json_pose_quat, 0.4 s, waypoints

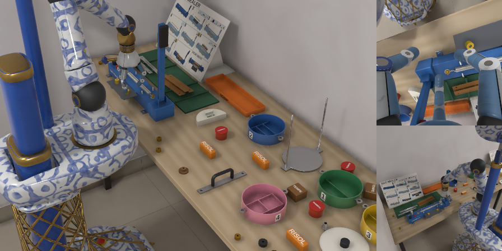R 309 221 146, 0 0 -100, 74 67 0, 62, tips 0 -46 147, 32 18 147, -30 17 147. Base. Camera -439 -1477 1245, 42 70 -58, 86 -52 0
{"arm": {"position": [0.309, 0.221, 0.146], "rotation": [0.001, -0.406, -0.914, 0.001], "gripper": 0.062, "thumb": [0.000, -0.046, 0.147], "index": [0.032, 0.018, 0.147], "middle": [-0.030, 0.017, 0.147]}, "base": [0.000, 0.000, 0.000]}

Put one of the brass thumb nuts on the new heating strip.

{"arm": {"position": [0.308, 0.219, 0.147], "rotation": [0.001, -0.406, -0.914, -0.001], "gripper": 0.033, "thumb": [0.000, -0.025, 0.147], "index": [0.021, 0.012, 0.147], "middle": [-0.020, 0.011, 0.147]}, "base": [-0.036, -0.032, 0.000]}
